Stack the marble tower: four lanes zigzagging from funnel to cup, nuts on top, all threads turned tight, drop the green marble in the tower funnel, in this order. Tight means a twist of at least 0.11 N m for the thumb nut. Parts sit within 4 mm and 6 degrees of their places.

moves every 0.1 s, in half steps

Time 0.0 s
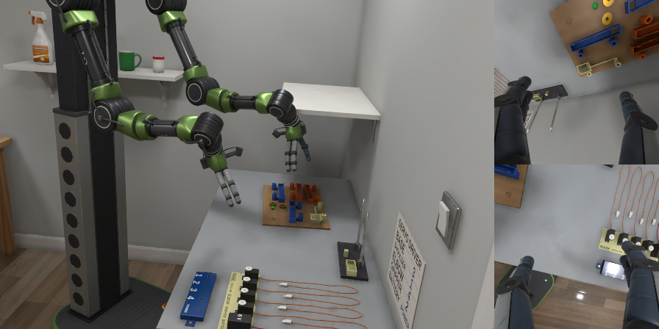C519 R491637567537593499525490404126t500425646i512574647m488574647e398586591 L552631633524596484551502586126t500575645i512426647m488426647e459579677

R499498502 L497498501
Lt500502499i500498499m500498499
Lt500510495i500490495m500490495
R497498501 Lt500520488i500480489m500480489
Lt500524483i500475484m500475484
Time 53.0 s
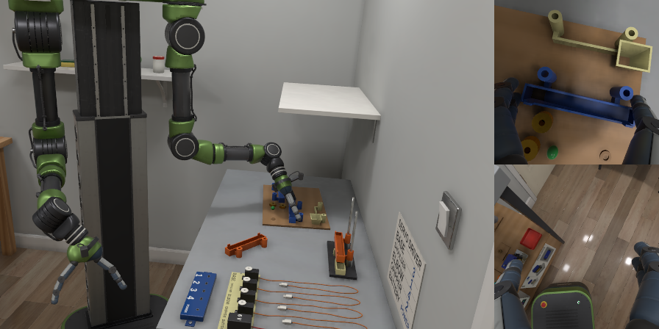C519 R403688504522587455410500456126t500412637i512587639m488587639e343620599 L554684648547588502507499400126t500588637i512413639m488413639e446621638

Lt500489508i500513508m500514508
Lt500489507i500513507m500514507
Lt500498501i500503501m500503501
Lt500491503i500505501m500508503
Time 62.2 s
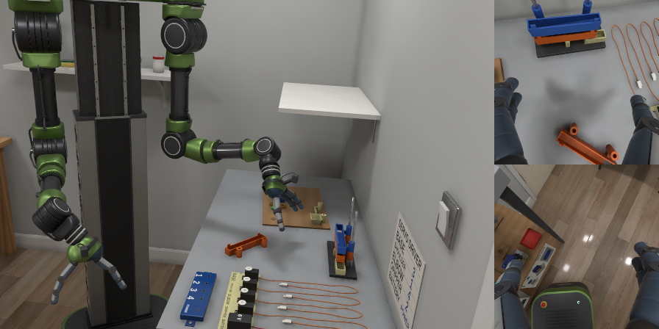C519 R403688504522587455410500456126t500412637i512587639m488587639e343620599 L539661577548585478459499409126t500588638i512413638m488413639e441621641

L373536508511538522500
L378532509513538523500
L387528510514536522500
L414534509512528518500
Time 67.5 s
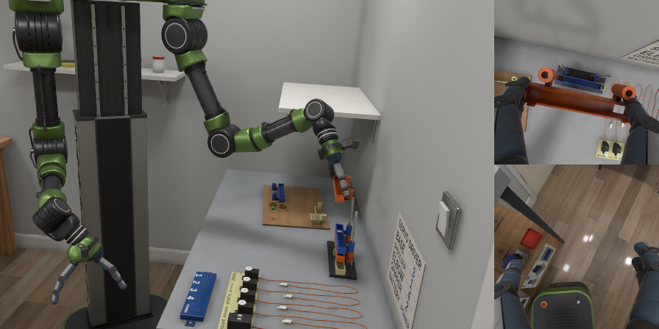C519 R403689504521587455410500456126t500412637i512587639m488587639e343620599 L579628574535594499501499400126t500579643i512425645m488421643e485611622

L509518501
L499514502500500500500
L497506501
L497504501
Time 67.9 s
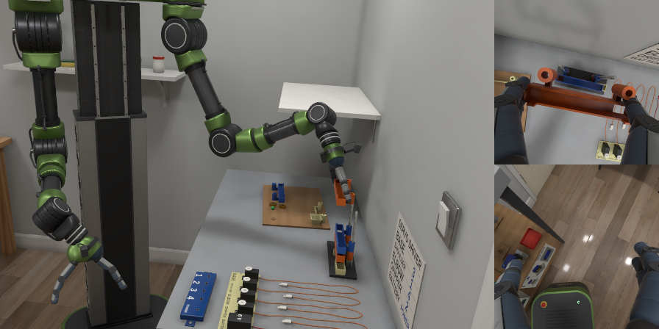C519 R403688504522587455410500456126t500412637i512587639m488587639e343620599 L579631574534594499501499400126t500579643i512425645m488421643e486611622

hold
hold
hold
Li500517505m500518506
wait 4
L496496499
hold
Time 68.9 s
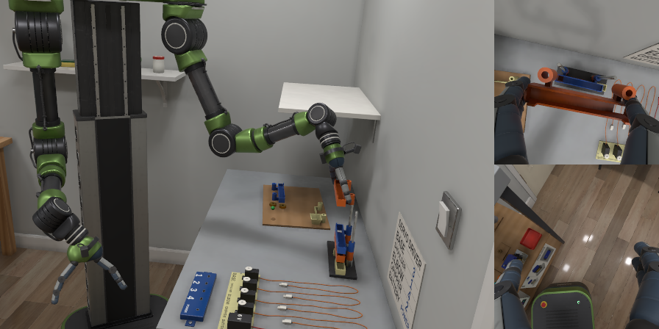C519 R403688504521587455410500456126t500412637i512587639m488587639e343620599 L579631574534594499501499400126t500579643i512425645m488421643e486611622

hold
hold
L511504498501500503500
L526510494501500506500
L529518493500500507500
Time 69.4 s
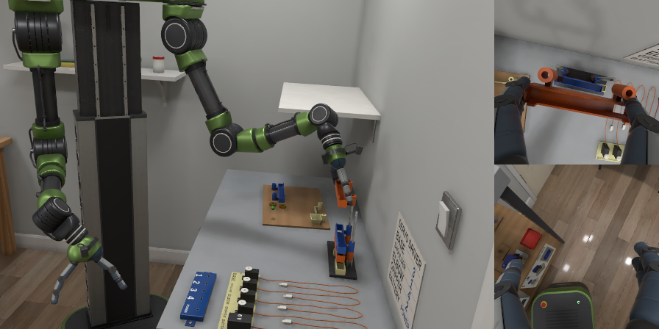C519 R403688504522587455410500456126t500412637i512587639m488587639e343620599 L581632573533594500501499400126t500579643i512425645m488421643e488610622

L523522494
L511520498
L503512499
L497508501
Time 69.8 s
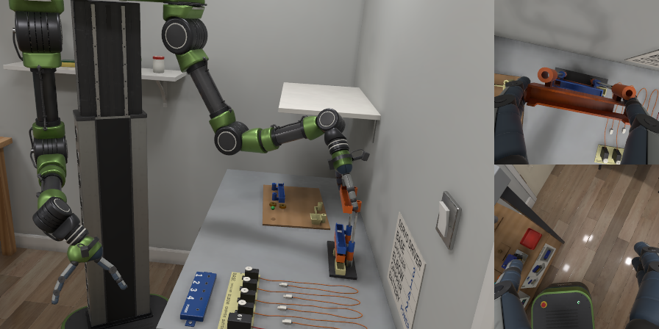C519 R403688504521587455410500456126t500412637i512587639m488587639e343620599 L585636572530595500501499400126t500579643i512425645m488421643e490608621

L496508502
hold
hold
hold
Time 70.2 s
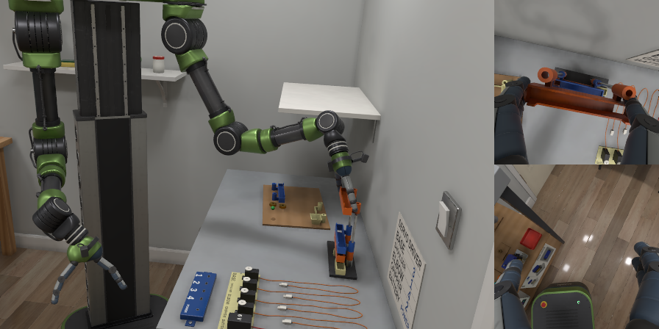C519 R403688504521587455410500456126t500412637i512587639m488587639e343620599 L584638572531595500501499400126t500579643i512425645m488421643e490608621

L497498501
hold
L497500501
L497518501
L497542501
L497572501t500479507i500518505m500517506
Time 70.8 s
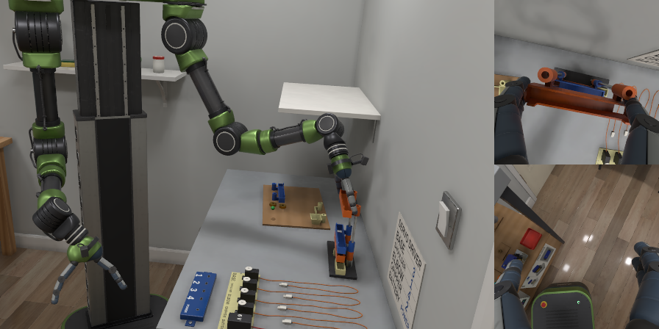C519 R403688504521587455410500456126t500412637i512587639m488587639e343620599 L585641572531595500501499400126t500579643i512425645m488421643e489609621

L497594501
L496596502
L496586502
L496560502
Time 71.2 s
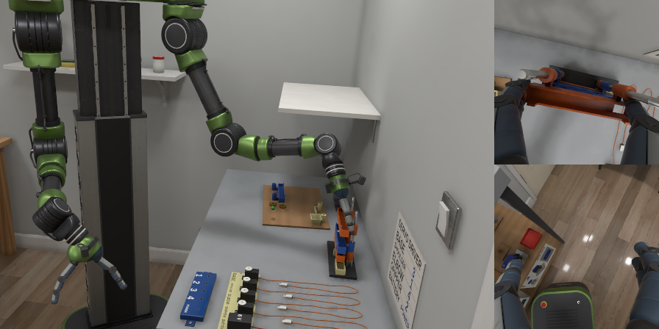C519 R403688504521587455410500456126t500412637i512587639m488587639e343620599 L585657572530595500501499400126t500579642i512425645m488421643e487610622

L496538502
L497516501
hold
L497500501
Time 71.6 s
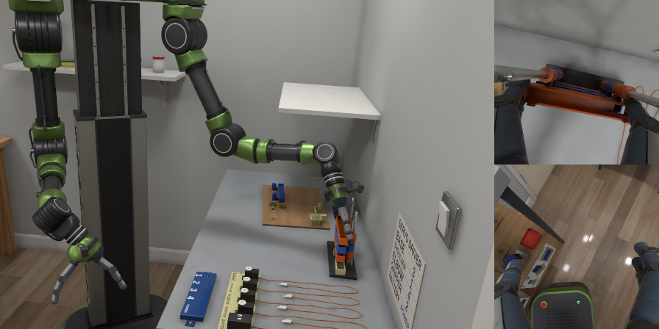C519 R403688504521587455410500456126t500412637i512587639m488587639e343620599 L585663572531595500501499400126t500579642i512425645m488421643e487610622

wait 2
Lt500490504i500509503m500508503
Lt500499500i500500501m500500501
Lt500501499i500499500m500499499
Lt500502498i500498499m500498498
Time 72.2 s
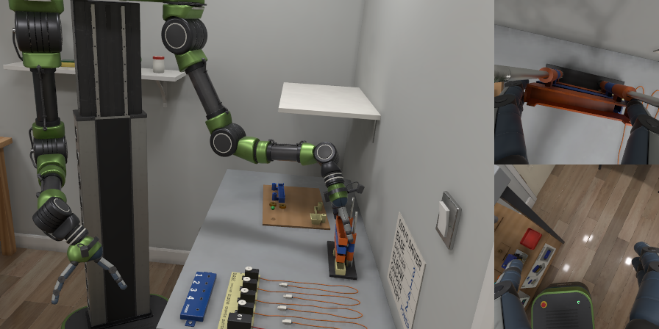C519 R403688504521587455410500456126t500412637i512587639m488587639e343620599 L585663572531595500501499400126t500581641i512423645m488419643e487610622

Lt500504498i500497499m500497498
Lt500508495i500491494m500494495
Lt500510494i500489493m500494496
Lt500510493i500492494m500497498
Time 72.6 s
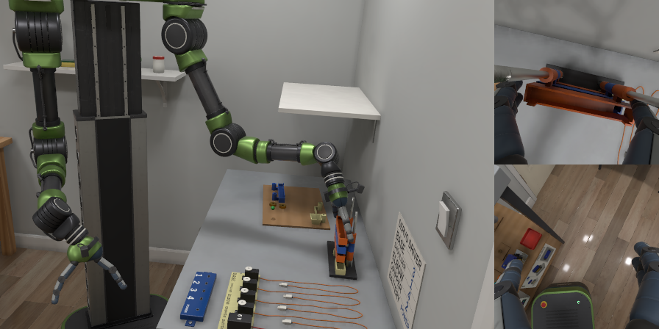C519 R403688504521587455410500456126t500412637i512587639m488587639e343620599 L585663572531595500501499400126t500589637i512415640m488414638e487610622

Lt500508495i500496498
Lt500502499
Lt500499501
Lt500495504i500501500
